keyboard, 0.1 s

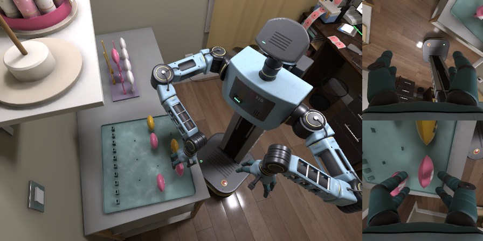R 33 1020 374, -25 97 -5, 94 26 21, 57, tips 19 -37 131, 19 36 131, -19 36 131, -19 -36 131. L 312 837 244, 0 100 0, -70 0 72, 112, tips 19 66 131, 19 -66 131, -19 -66 131, -19 66 131. Base. Camera 1157, 3 86 52, 100 -3 0

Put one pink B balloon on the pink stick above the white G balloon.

R> a2 f11 w1
